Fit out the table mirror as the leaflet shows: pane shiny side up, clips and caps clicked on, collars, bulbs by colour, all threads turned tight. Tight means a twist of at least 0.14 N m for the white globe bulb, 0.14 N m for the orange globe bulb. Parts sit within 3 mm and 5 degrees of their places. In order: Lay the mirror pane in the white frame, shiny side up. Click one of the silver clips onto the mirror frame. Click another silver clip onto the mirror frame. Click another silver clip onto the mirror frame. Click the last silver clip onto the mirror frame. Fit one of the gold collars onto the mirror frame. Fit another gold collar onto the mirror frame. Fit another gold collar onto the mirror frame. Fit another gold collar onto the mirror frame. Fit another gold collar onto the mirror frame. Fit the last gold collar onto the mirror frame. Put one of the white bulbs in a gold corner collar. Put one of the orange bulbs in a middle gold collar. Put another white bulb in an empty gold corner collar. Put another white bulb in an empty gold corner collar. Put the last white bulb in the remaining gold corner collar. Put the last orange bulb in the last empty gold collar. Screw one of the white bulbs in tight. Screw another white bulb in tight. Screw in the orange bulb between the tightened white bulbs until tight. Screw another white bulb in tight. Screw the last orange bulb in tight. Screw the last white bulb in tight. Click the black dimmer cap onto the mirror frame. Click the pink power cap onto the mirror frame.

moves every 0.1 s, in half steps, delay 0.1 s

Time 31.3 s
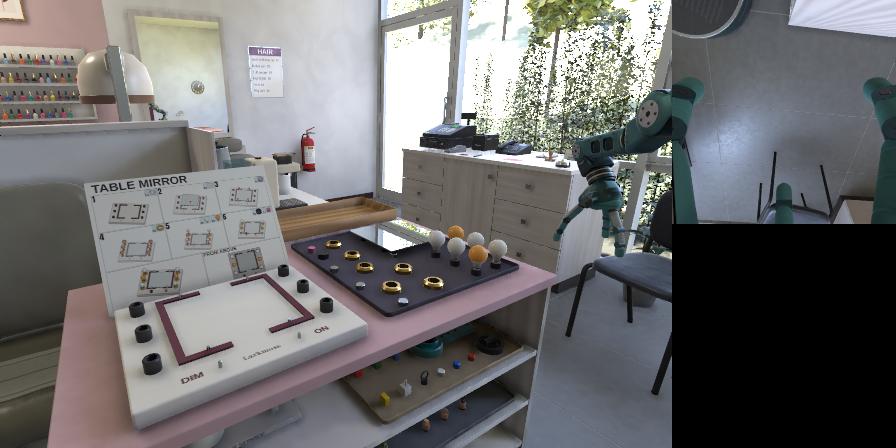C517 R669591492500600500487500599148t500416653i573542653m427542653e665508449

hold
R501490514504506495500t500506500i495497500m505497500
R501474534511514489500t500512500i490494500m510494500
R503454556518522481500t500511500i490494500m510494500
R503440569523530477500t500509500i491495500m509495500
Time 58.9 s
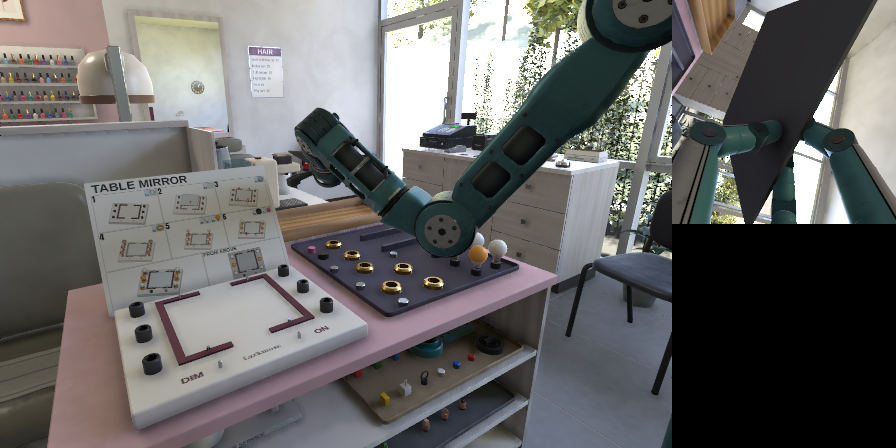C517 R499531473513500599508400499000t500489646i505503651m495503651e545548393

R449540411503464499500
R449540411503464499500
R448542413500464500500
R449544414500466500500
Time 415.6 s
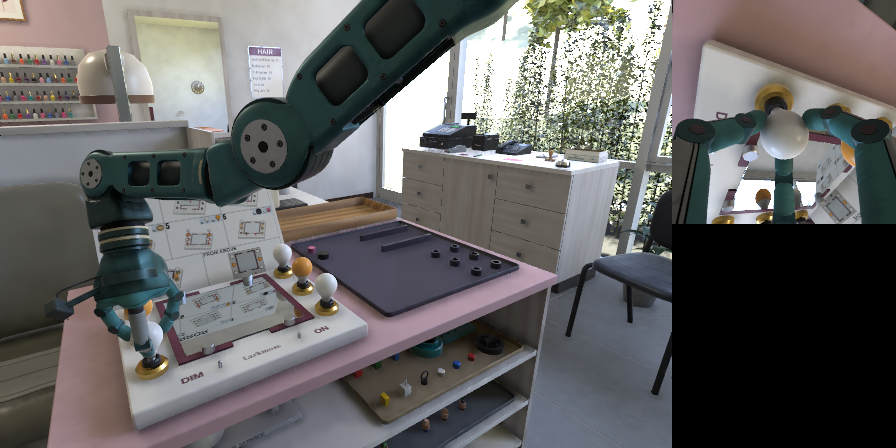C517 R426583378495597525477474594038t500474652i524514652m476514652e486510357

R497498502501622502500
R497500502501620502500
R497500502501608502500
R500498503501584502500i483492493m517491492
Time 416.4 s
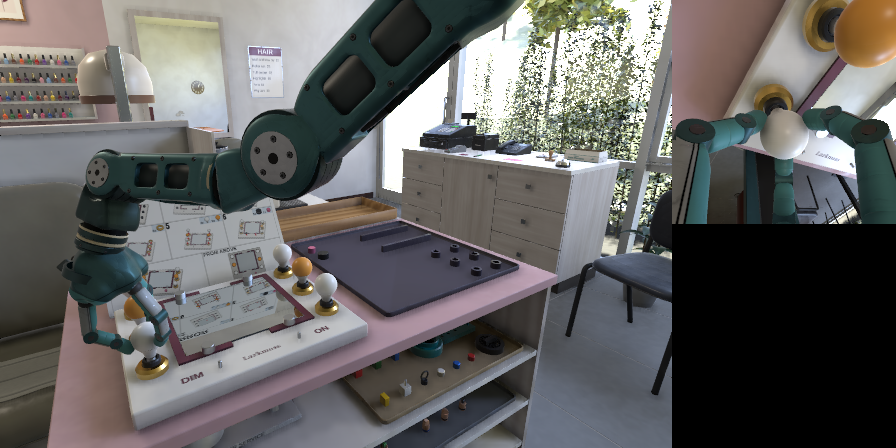C517 R426583378521597515578474556038t500474652i524514652m476514652e489513356

hold
hold
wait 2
Ri483492493m517491493
R500500500i483492493m517491493
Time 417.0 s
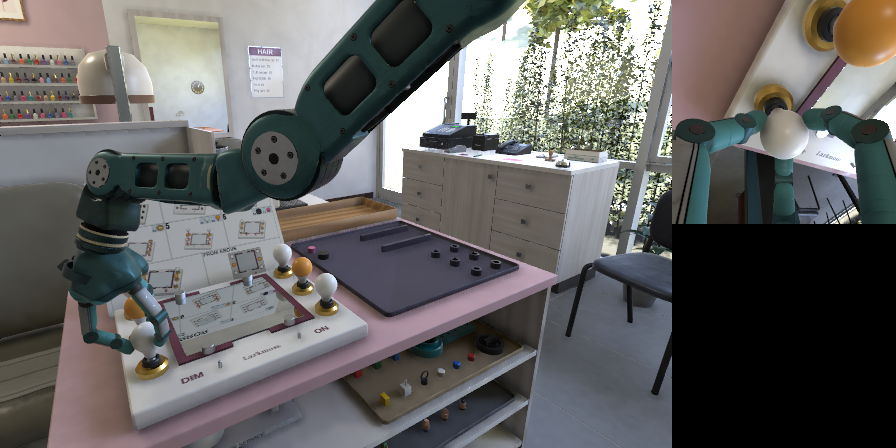C517 R426583378521597515578474557038t500474652i524514652m476514652e489513357

Ri483492493m517491493
Ri483492493m517491492
Ri483492493m517491492
Ri483492493m517491492
Rt500509497i487494495m513493495
Rt500503499i496498499m505498499
R500500500500498500500t500499500i501500500m499500500
R500500500500496500500t500499500
R502502499500490500500t500498500i501501500m499501500
R502502499500472500500t500498500i502501500m498501500
R502500499500448500500t500495500i504502500m496502500
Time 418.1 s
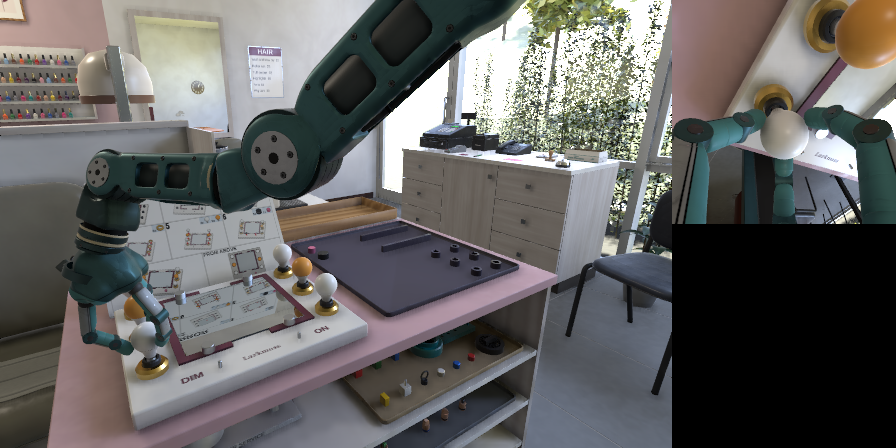C517 R426583378520597516575474561043t500472652i526515652m474515653e489513356

R504498499500418500500t500495500m497502500
R506500498500396500500
R506502498500384500500t500498500
R503500500500382500500
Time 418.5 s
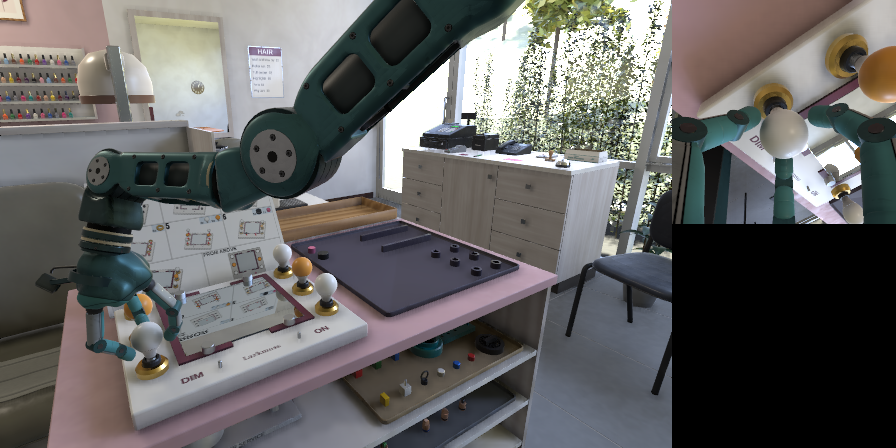C517 R426583378507597525527474593051t500467652i530517652m470517653e488512357

R503500500500382500500
R503500500500380497500
R504498502500380497500
R502498503500382500500
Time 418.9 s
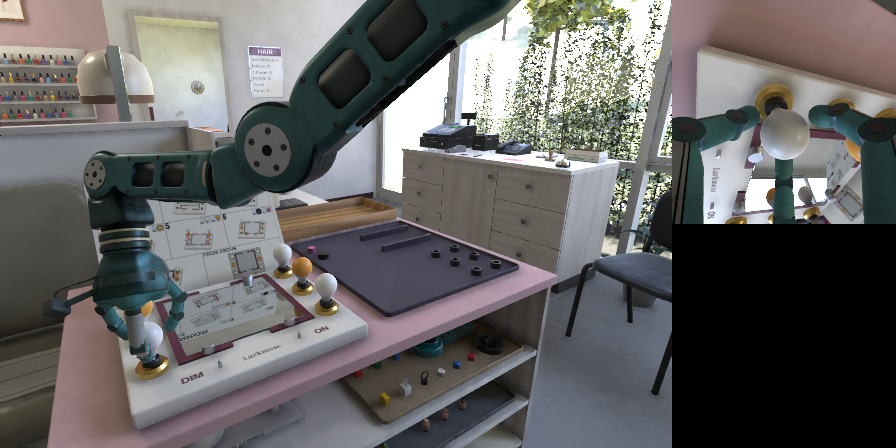C517 R426583378488596524457474586052t500466652i530517652m470517653e486510357

R502500503500382500500
R502500503500382500500
R501500502502382499500
R500500503502382499500
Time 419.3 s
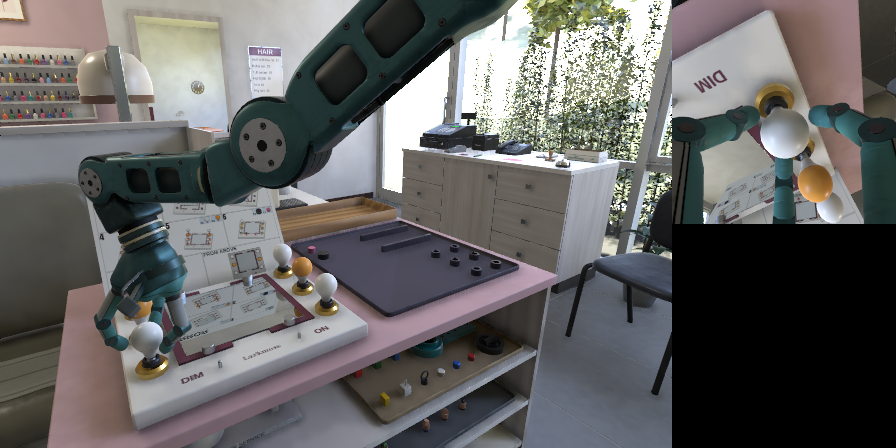C517 R427583378474596504405473516052t500466652i530517652m470517653e486510357

R497500502502380499500
R498500504500380500500
R498500501502380499500
R498500501502382499500
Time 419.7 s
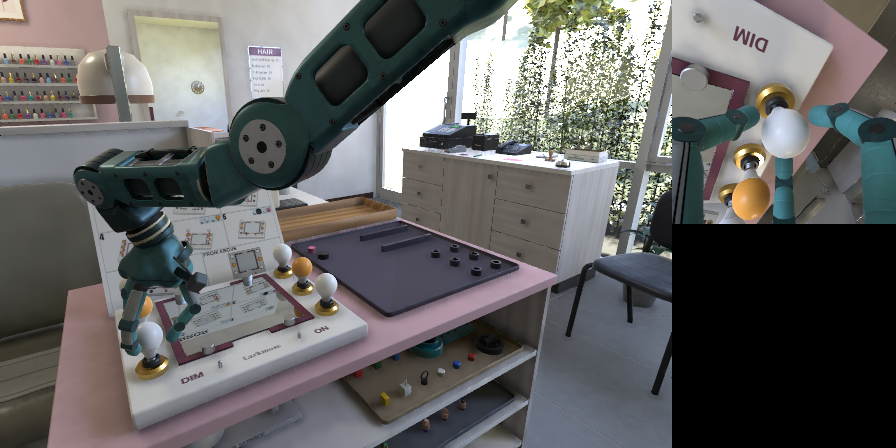C517 R426583378478596485419473447052t500466652i530517652m470517653e486510356

R496500501500380500500
R496500501500380500500
R496500501501382502500
R496500498501382502500
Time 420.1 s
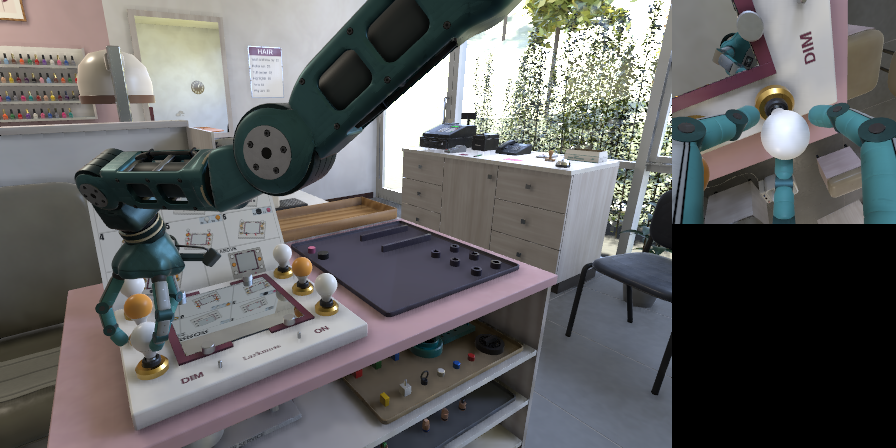C517 R426583378499596474496474404052t500466652i530517652m470517653e487512355

R498500497500382500500
R498500497500386500500
R497500500501404502500
R498500501501428502500
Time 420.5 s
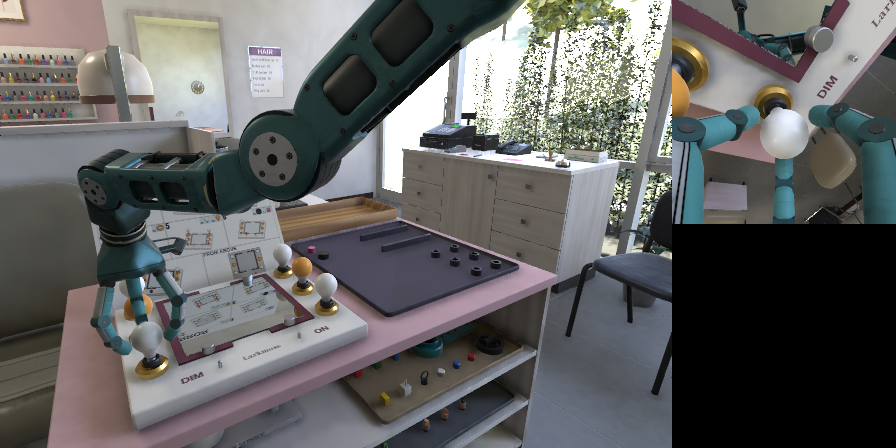C517 R426583378519596481567474431052t500466652i530517652m470517653e489513355

R498500501500462500500
hold
R501500502498498501500
hold
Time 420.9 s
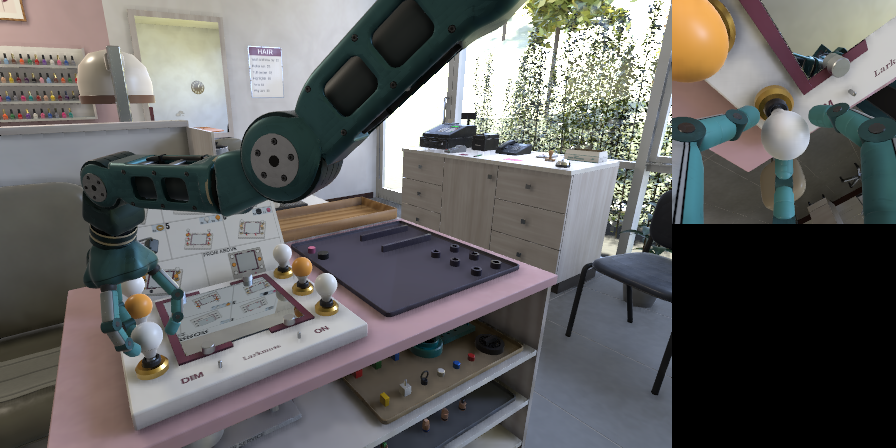C517 R426583378523597487582474449052t500466652i530517652m470517653e489513355

hold
hold
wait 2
R502502499
hold
